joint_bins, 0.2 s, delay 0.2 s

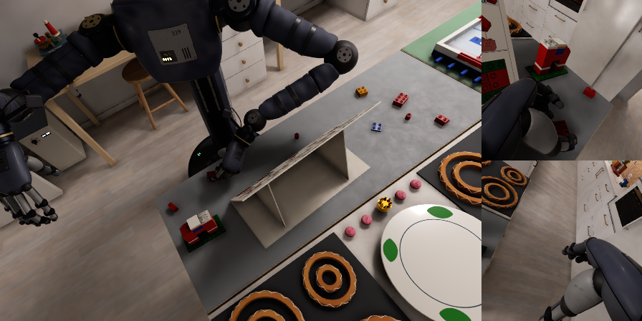R joints 85 44 -53 92 -112 91 -154, 610 -226 335, 0 0 -100, 97 25 0, 96, tips 15 -12 123, 21 106 124, 4 106 125, -13 107 122, -28 104 102. L joints 51 59 -94 125 -17 -25 146, 422 51 52, 1 -84 -54, -100 -2 0, 29, tips 15 -16 124, 15 -77 126, 6 -44 74, -10 -41 66, -21 -39 61. Torso joints 672. Base. Camera 893 267 796, -55 -12 -83, 4 98 -17

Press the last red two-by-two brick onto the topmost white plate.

128 128 128 128 128 128 128 255 128 128 128 128 128 128 128 128 128 128 128 128 128 128 128 128 128 128 128 128 128 128 247 128 137 126 131 120 127 129 96 143 128 128 128 128 128 127 128 128 128 128
